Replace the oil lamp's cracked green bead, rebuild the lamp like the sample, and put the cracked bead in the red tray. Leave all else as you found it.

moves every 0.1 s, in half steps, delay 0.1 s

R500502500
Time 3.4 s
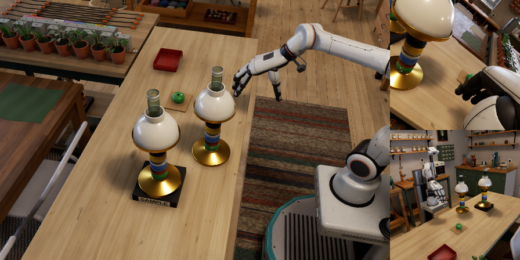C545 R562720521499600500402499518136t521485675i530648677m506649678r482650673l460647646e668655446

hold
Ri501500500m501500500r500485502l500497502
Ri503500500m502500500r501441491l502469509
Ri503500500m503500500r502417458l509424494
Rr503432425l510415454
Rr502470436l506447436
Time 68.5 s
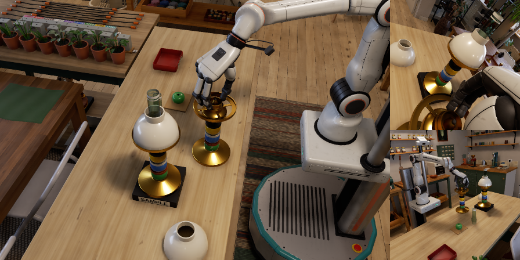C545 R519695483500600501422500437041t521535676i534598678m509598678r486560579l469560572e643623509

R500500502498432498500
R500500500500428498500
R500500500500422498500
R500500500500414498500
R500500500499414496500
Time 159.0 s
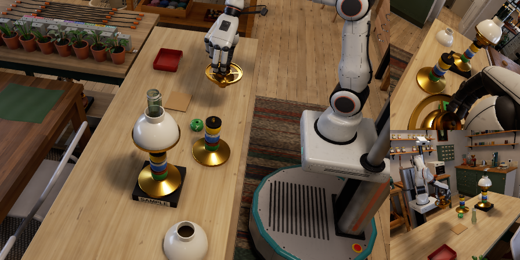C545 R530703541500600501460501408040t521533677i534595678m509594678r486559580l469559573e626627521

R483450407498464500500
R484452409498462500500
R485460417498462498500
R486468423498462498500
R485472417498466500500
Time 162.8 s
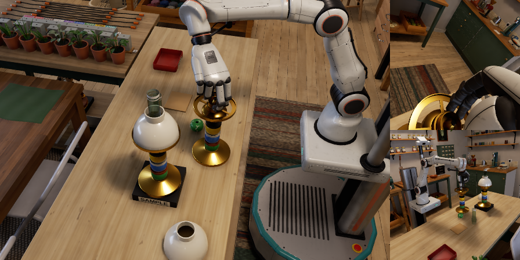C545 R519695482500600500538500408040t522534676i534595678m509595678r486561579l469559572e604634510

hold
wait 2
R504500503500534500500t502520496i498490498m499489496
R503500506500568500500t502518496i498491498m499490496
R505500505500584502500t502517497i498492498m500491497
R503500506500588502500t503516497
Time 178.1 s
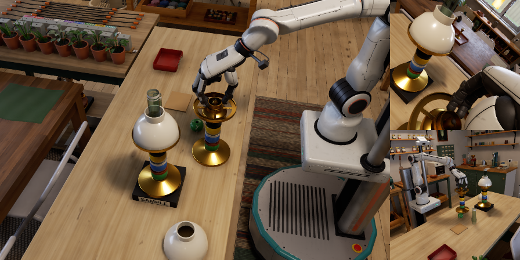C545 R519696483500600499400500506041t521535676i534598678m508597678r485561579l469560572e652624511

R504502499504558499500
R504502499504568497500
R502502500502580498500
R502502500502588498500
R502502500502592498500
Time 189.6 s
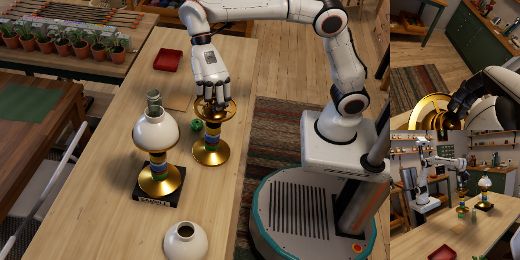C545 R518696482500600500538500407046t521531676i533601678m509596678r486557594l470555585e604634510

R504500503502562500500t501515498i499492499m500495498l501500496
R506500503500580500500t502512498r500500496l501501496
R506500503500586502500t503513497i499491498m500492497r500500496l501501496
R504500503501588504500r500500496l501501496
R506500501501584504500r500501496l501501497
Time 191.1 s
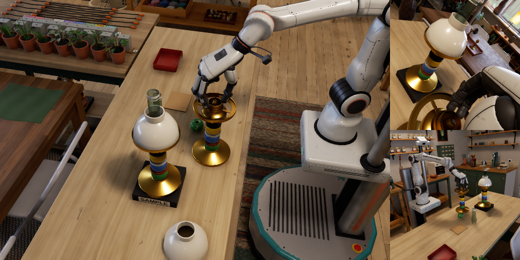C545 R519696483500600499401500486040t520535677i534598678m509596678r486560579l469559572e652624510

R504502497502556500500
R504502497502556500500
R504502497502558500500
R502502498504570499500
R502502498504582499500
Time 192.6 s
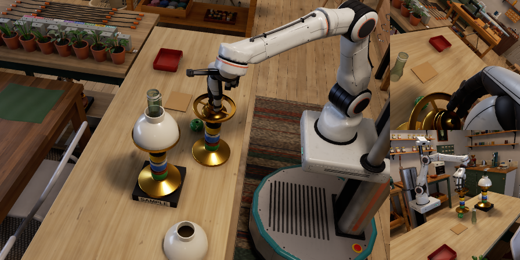C545 R519696482500600500496500600045t521533677i534600678m509599679r486560580l469559572e618629495

R502502502500500500500t500496500i500504500m500506499r500498503l500499502
Ri500503500m500506499r499499505l501497508
Rm500503500r500499505l500499506
R503502504500482500500r500498509l500499503
R503502504500446500500l501498504
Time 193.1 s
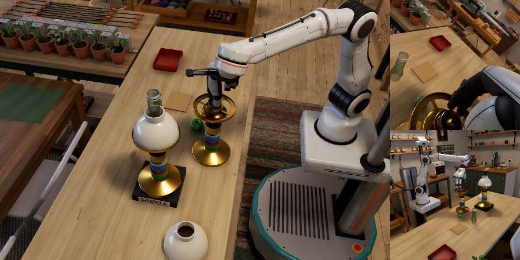C545 R519696482500600500495500600054t521529677i534604678m509605678r486559585l469557578e619629496

R505498505498418500500r500499507l502498504
R506498503498406500500r500500503l501499505
R504500503498402502500i499500500r500500502
R502500502498406502500
R503500504496408503500
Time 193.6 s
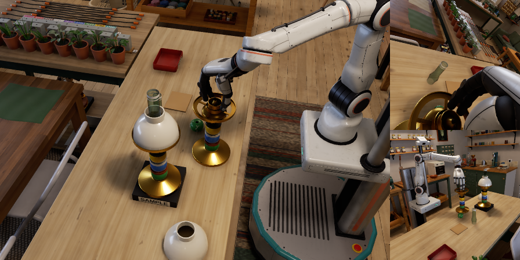C545 R519697482502600501425501566054t521529677i534604678m509604678r486557594l470555584e642624507

R503500504496420503500
R503498504497436504500
R502498502497444504500
R500500502496444503500
R501500504498448502500
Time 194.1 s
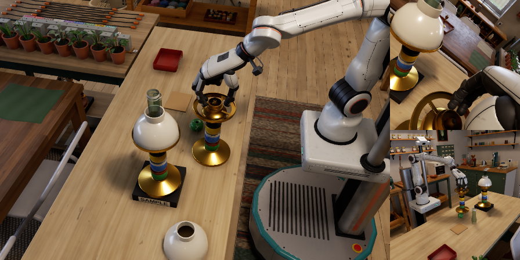C545 R519696482501600501400501504054t521529677i533604678m509604678r486557594l470555584e652624510

R501500504498450502500
R500500502496450501500
R500502502496448501500
R500502502498446500500
R500500502498446500500
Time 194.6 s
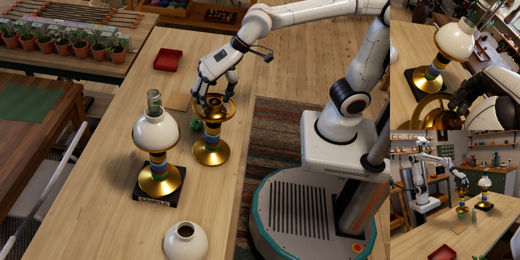C545 R519696483500600501410501456054t521529677i533604678m509604678r486557594l470555584e648623509

R498500500496446501500
R500500500496440499500
R500500502498432498500
R498502502498428498500
R498502500498422498500
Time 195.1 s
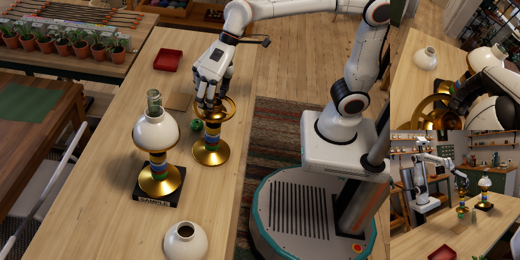C545 R519696483499600501449500414054t521529677i533604678m509604678r486557594l470555584e632625510

R500502502498414498500
R500502500497414496500
R500502500499416496500
R500502500499426496500t500503500i500496500m500498500
R502502500499454496500t500505500i500494500m500495500
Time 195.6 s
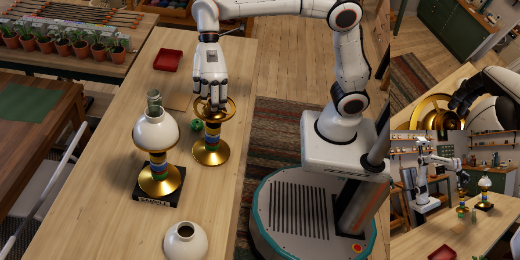C545 R518696483498600500525501403054t521529677i533604678m509604678r486557594l470555584e607632511

R502502500501484496500t500505500i500494500
Rt500504500i500498499m500495500
Rt500504500m500495500
Rt500499500m500495500
R502502502498506500500t500502500i500497500m500499500
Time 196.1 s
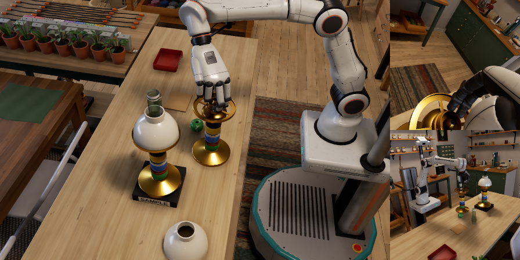C545 R518696483500600501538501407043t521534677i533600678m509598678r486557594l470555584e604634510

R502502502500534500500t501508498i500495499m500498498r500501497l500501498
R503502504500564500500t501514497i499493499m500496498r500500496l501501496
R504500503500580502500t502514497m500494498r500500496
R504500503500588502500i499493499r500500496l501501496
R504500501500588502500r500500496l501501497
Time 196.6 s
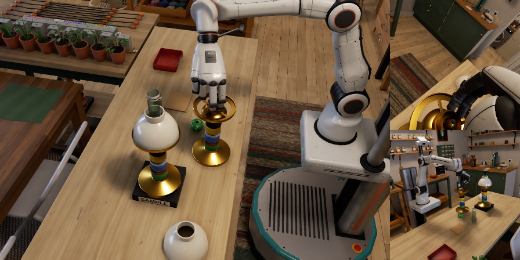C545 R518696483501600501490501400041t520536676i534598678m509597677r486557590l470556580e621627511

R506500501501582504500r500500496l501501497
R506500501501576506500r500501496l500501497
R506500501501572504500
R504502501503564504500t503513497r499501496l500501497
R504502499503556504500
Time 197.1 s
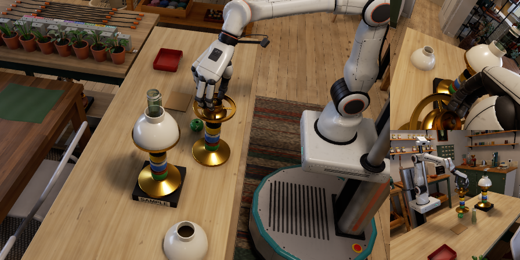C545 R519696483501600499426500433041t520535676i534598678m509597678r486558584l470558576e643623509

R506502499502556502500r499501497l500501497
R506502499502554500500
R504502499502552502500r500502498l500501499
R504502499502552502500
R504502499502550500500
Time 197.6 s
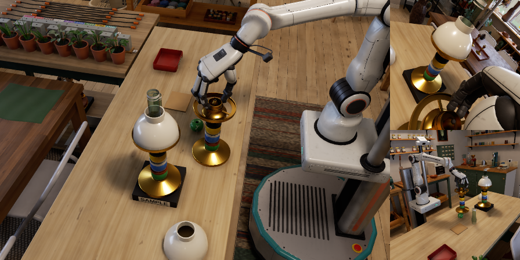C545 R519696483500600499403500478041t521536676i534598678m509597678r486559580l469560572e652624510

R504502499504552499500
R504502499504554499500
R504502499502556500500
R502502500502560500500
R502502500504572497500
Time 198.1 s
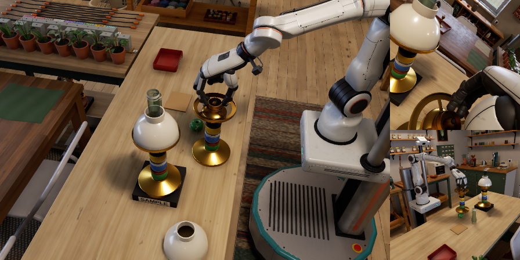C545 R519696483500600499404500529041t521536676i534598678m509597678r486560580l469560572e650624510

R502502498504584497500
R502502498502590500500
R500502500502594498500
R500500500502596498500
R500500498502594498500
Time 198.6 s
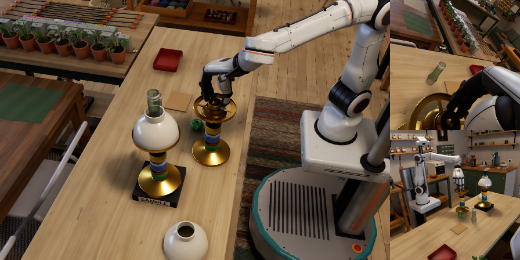C545 R519696482499600499456500590041t521535676i534598678m509597678r486560580l469560572e629626500

R500502500501572496500t502507499i499496499m500497499
R500502500501534496500t501500500i500499500m500499500
Rt501499500i500501500m500501500
R502500502500500498500t501498500i500502500m500502500
Rt500498500i500502500m500502500
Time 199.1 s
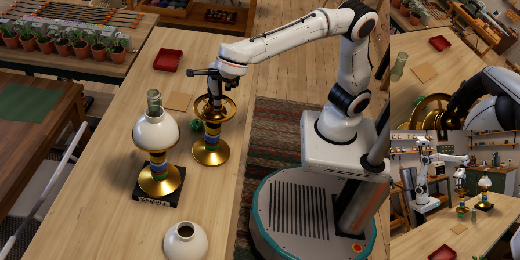C545 R519696482500600500496500600044t521534676i534600678m509599678r486560580l469560572e618629495

Rt500497500i500503500m500503500
Rt500497500i500503500m500503500
Rm500503500r500500504l501497503
Rt500498500r500498505l500498504
R502502502500480500500r500496506l501497508
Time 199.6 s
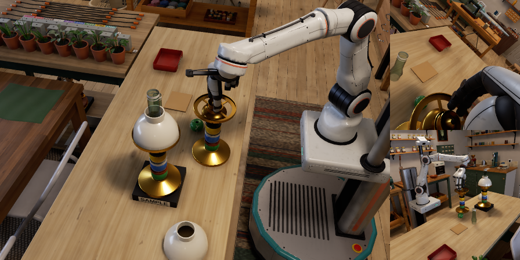C545 R519696482500600500496500600051t521530676i534603678m509603678r486560582l469558574e618629495

R503502504500442500500r500498508l500499505
R504500503498416500500
R504498503498404502500r500501505l500500502
R503498504498402502500r500500503l501500502
R504500503496404503500r500500503l501500502
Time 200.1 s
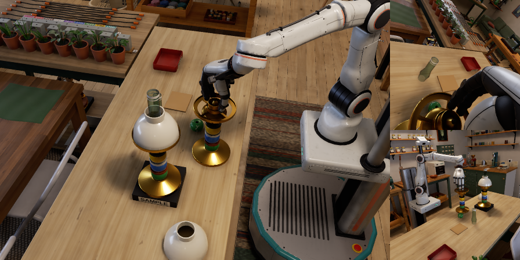C545 R519697482502600501436500577053t521529676i534604678m509603678r486557592l469556581e638624506

R504500501496410503500l501500502
R502500502497422504500l500500502
R500500502497438504500l500499502
R503500504496444503500
R503500504498446502500
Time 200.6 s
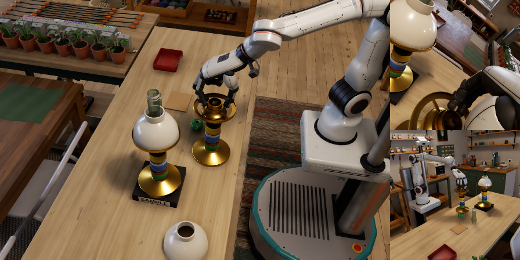C545 R519697482501600501401501514053t521529676i534604678m509603678r486557594l469556584e651624510

R501498504498446502500
R500500502496448501500
R498500502496450501500
R500500502498450500500
R500500502498448500500
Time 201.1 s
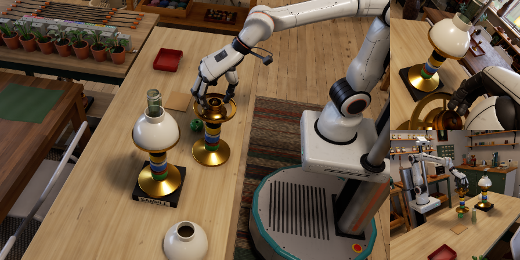C545 R519696483501600501406501465053t521529676i534604678m509603678r486557594l469555585e649623509

R500500502496446501500
R498502502496444501500
R498502500498440500500
R500502500498432498500
R500502502498428498500
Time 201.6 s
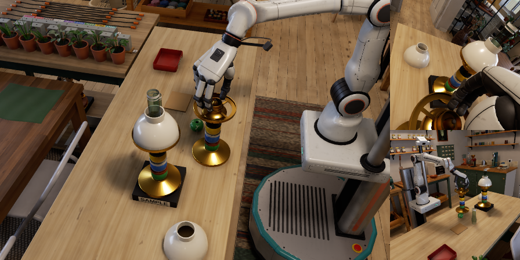C545 R519696483499600501439501421053t521529676i534604678m509603678r486557594l469555585e636624510

R500502502498422498500
R500502502498416498500
R500502500497414496500
R500502500499416496500
R500502498499426496500t500503500i500496500m500496500
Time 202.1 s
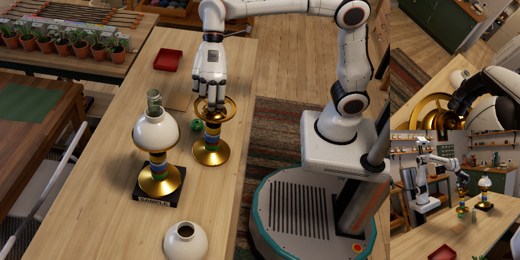C545 R518696483498600500511500401053t521529676i534604678m509603678r486557594l469555585e611630511

R500502498499456496500t500504500i500494500m500495500
R502502500501486496500t500504500m500495500
Rt500504500i500499500m500495500
Rm500495500
Rt501500500i499498500m500499500
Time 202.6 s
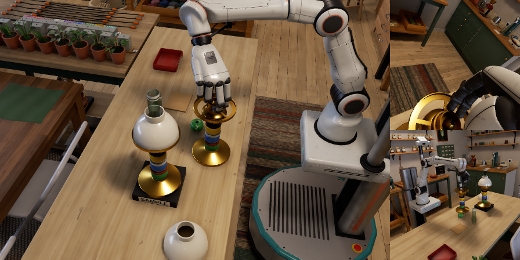C545 R518696482499600500538500407044t521533676i534599678m509597678r486557594l469555585e604634510

R502502502500508500500t501505499i499495499m500497498r500500498l501500498
R503502504500536500500t501511498i499493499m500495498r500500496l501501496
R504502503500566500500t501513497i499493498m500494497r500500496
R504502503500582500500m500494498r500500496l501501496
R504502503500588502500t503513497i499492498m500493498r500500496l501501497
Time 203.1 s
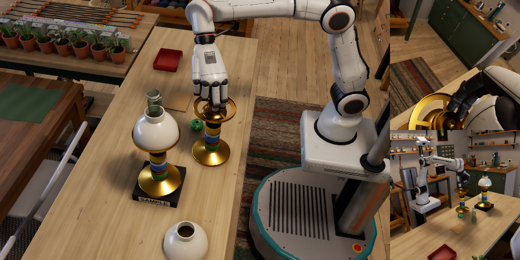C545 R518697483501600501505501400041t520534676i534598678m509596677r486557590l470556581e616629511

R504500503501586504500t503513498r500500496l501501497
R506500503501582504500r500501496l500501497
R506502501501576504500t503513498r500501496l500501497
R506502501501570504500
R506502501501562504500i499493499r499501496l500501497
